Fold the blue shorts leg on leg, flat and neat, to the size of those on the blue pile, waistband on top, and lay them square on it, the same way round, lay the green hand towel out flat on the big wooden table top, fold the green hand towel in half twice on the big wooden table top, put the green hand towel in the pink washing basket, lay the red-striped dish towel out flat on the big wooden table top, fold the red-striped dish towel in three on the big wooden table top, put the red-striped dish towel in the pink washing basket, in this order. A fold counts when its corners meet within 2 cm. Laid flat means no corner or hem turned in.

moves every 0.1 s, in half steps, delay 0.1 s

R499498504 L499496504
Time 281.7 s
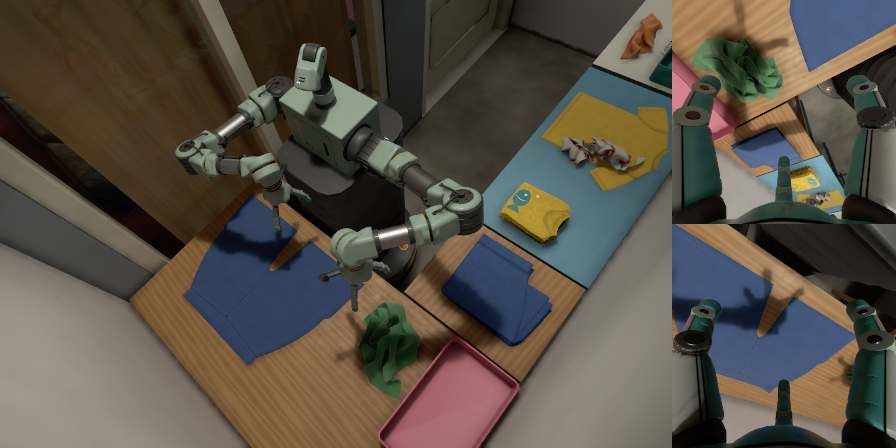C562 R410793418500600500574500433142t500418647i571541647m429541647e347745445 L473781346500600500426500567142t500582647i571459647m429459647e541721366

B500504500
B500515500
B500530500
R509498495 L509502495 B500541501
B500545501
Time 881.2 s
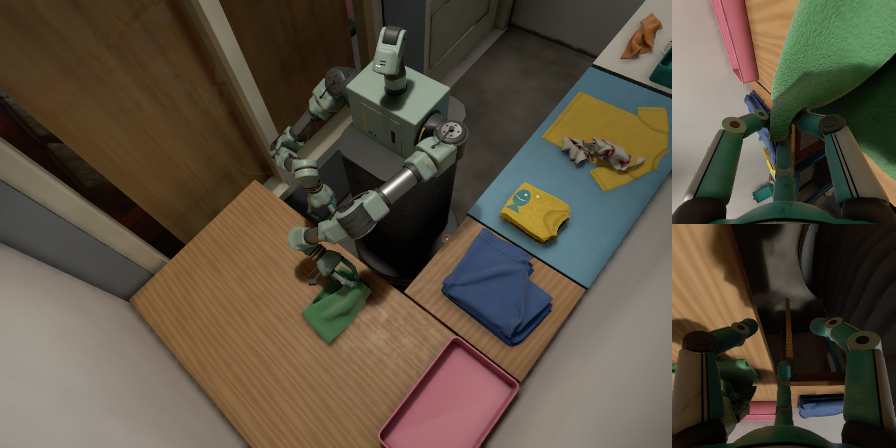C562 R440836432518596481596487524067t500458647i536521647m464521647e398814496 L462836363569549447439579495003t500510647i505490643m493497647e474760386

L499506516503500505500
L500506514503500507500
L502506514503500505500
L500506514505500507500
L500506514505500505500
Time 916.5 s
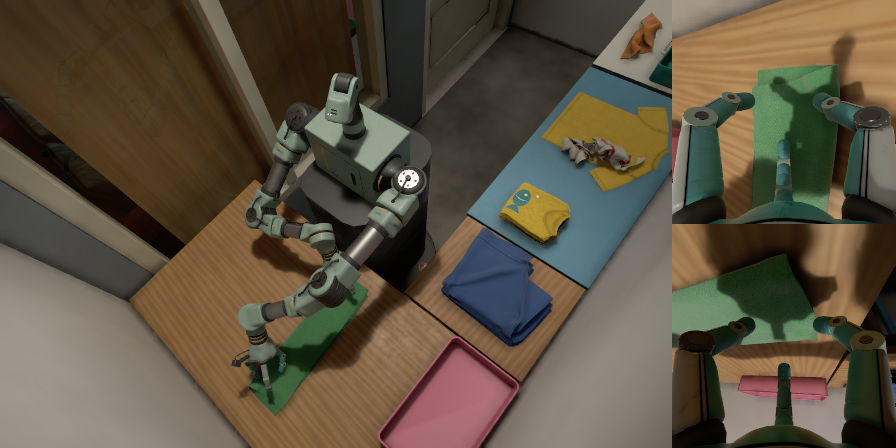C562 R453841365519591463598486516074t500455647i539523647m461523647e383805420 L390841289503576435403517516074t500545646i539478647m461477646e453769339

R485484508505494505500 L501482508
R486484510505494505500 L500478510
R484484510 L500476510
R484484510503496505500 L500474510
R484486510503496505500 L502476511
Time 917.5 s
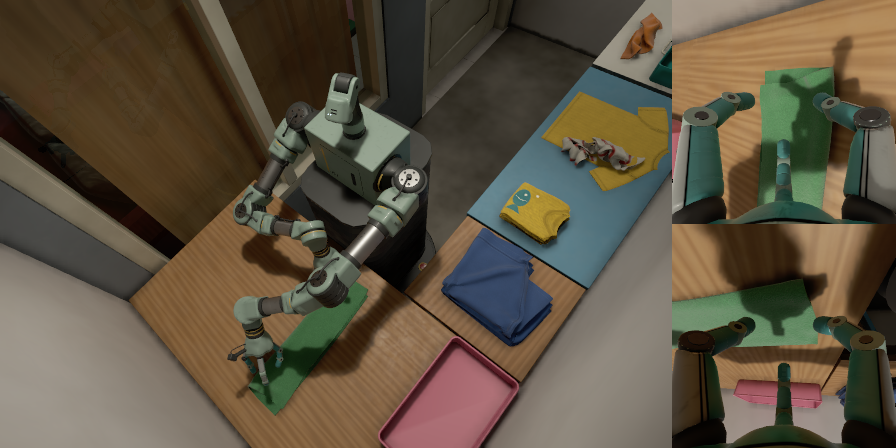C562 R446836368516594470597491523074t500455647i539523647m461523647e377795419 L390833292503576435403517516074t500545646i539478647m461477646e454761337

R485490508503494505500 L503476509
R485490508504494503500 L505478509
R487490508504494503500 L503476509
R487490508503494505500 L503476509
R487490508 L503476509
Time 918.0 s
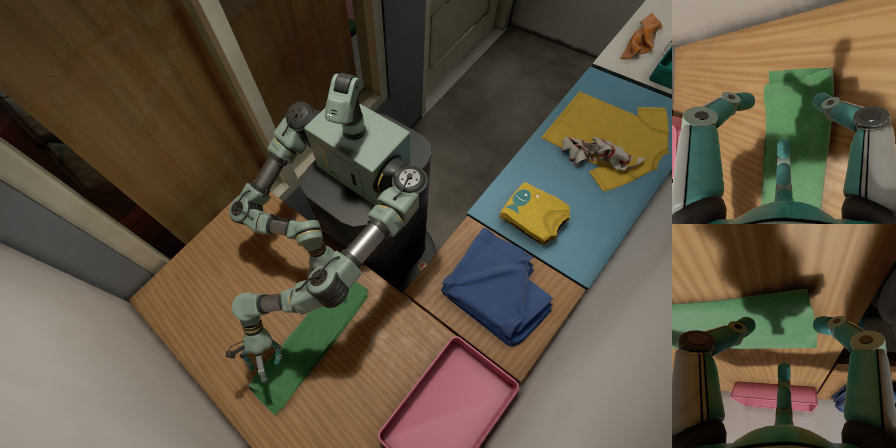C562 R442834369515595473596493527074t500455647i539523647m461523647e375793419 L390828294502576435403517516074t500545646i539478647m461477646e454758337

R485492508501494504500 L505476509
R485492506504494503500 L505476507
R487492506503494505500 L505476507
R487492506503496505500 L505478507
R489494506501496504500 L505478507
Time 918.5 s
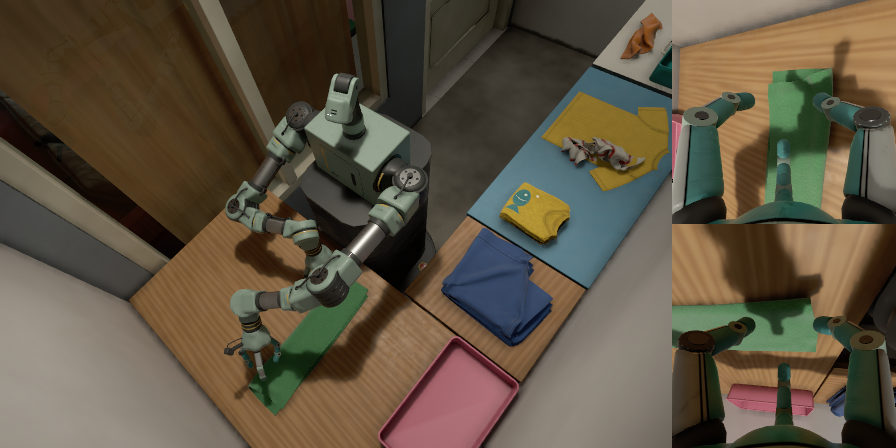C562 R439833371513596476595496531074t500455647i539523647m461523647e373790420 L390824295503576435403517516074t500545646i539478647m461477646e455754336

R491494505502496502500 L505482507
L503486505
R497496504 L504492503
hold
hold
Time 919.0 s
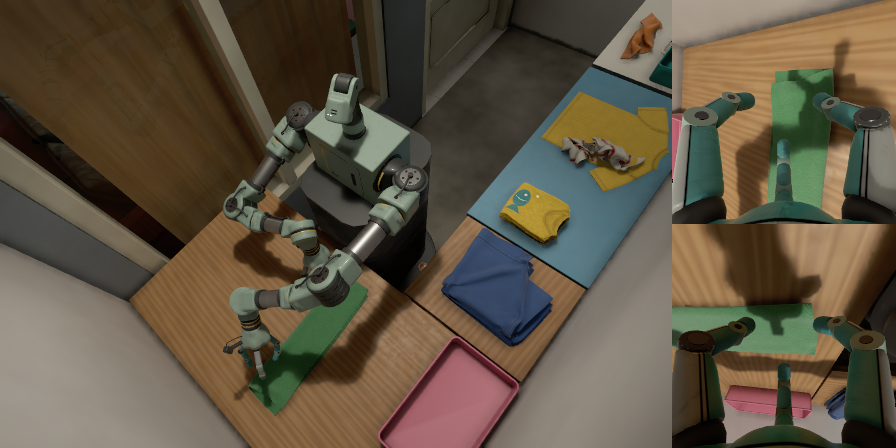C562 R437833371512596477594496533074t500455647i539523647m461523647e372789420 L391822295503576435403517516074t500545646i539478647m461477646e456752335

hold
R495496505502496502500 L512496498504498503500
R485494508502492502500 L525496494508498503500
R471492513503488505500 L545496485513496506500
R463490516505484505500 L560496482517494509500
R452488518505480507500 L574496480522490512500
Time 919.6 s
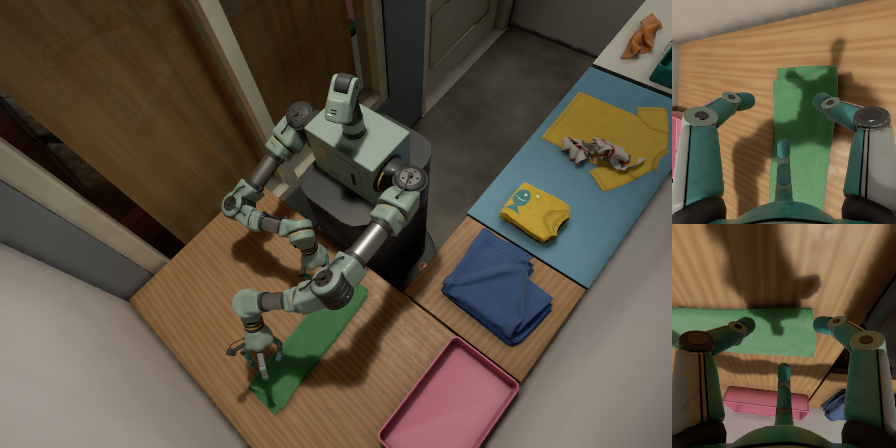C562 R434832372511597478593497537074t500455647i539523647m461523647e369787422 L395822294502579439402514515074t500545646i539478647m461477646e463751330

R446488517507476509500e471486528 L585496480524490512500
R445490513506474511500e475490526 L588498484526490513500
R448490507506472511500 L589498491526490513500
R454494498507474509500 L583500500528488513500
R461494491507474509500 L578500509528488513500
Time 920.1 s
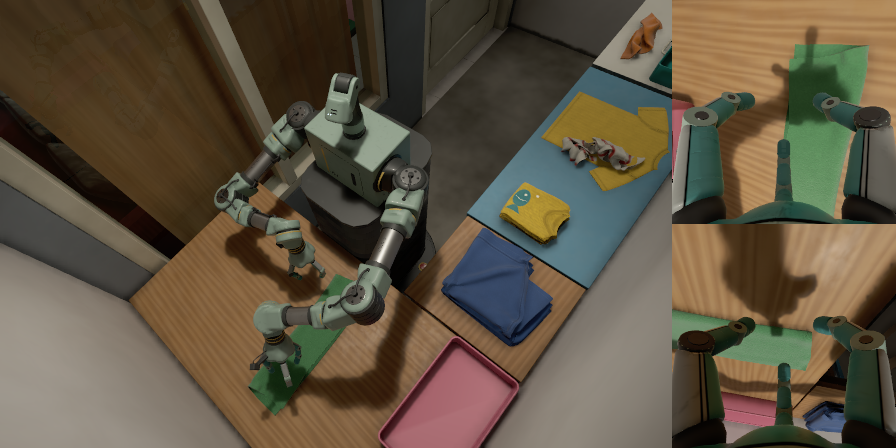C562 R422830375508599485584501554074t500455647i539523647m461523647e364784427 L413822290498589455400502509074t500545646i539478647m461477646e485750319

R465498482507474507500 L574502519527488509500
R466498476505472507500 L575504525525488506500
R465500470505472505500 L576508531526486504500
R461500467505470505500 L579512538526486504500
R462502463505470505500 L578514542524486502500
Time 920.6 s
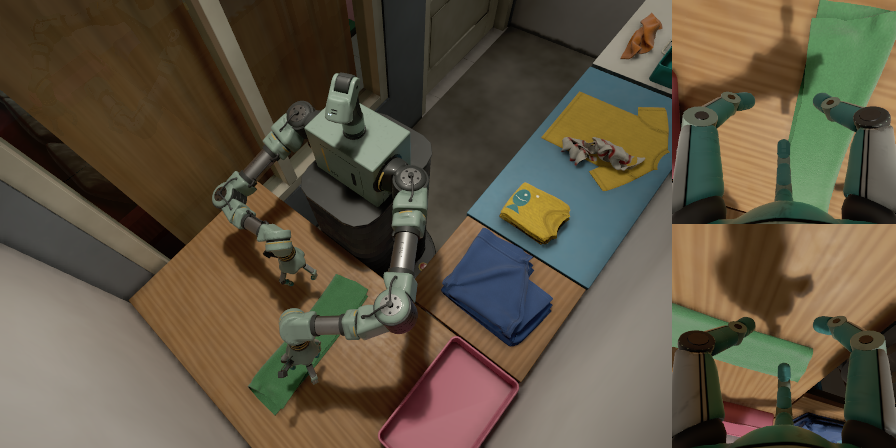C562 R414830370506599491571502570074t500455647i539523647m461523647e364783426 L430824295495596473400495499074t500545646i539478647m461477646e503751315

R460504463503470507500 L579516548524488502500
R462504463503472505500e519514483 L575516549526488502500
R462506463503472505500 L572518553526488504500
R466506464503472505500 L564516553524486504500
R467506466503472505500 L560518555522486504500
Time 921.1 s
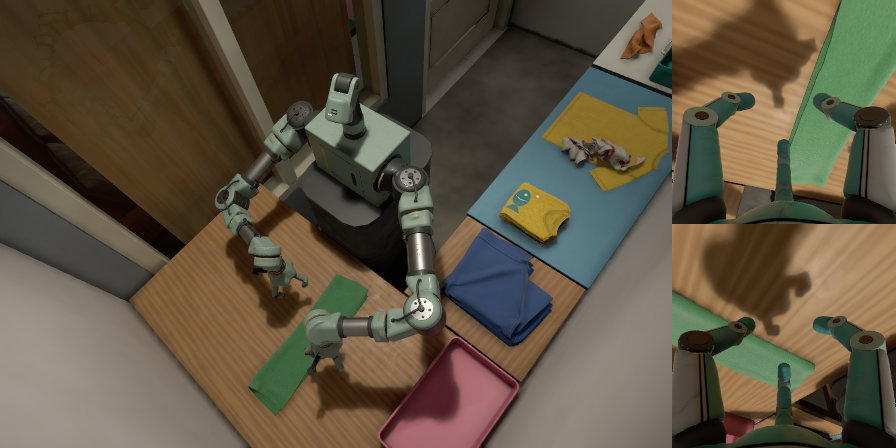C562 R406832361504600496554501584074t500455647i539522647m461523647e367784422 L446828305494599491401493489074t500545646i539478647m461477646e520755315

R473506465501476504500 L551516557518486503500
R478508462500478502500 L542516562515488505500
R487510457500478502500 L533514570513488504500
R494510452498478502500 L526516575511486504500
R503510448498478502500 L517514580511486504500
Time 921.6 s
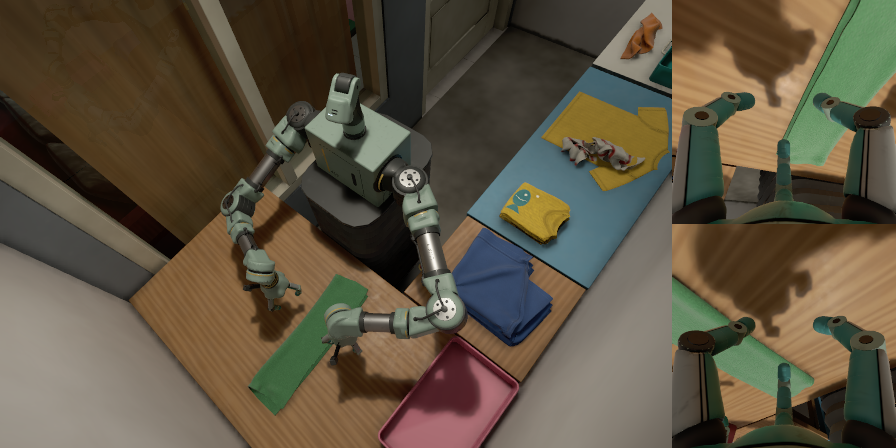C562 R401834352502600498537501593074t500455647i539522647m461523647e373786417 L456832319491600503403492478074t500545646i539478647m461477646e531760316

R510510443498480500500 L510516585511486506500
R516512440500480500500 L501516589511486506500
R519514438500480500500 L497516593511486506500
R520512441498480502500 L491514590510488504500
R519510446498482502500 L490512583510490504500
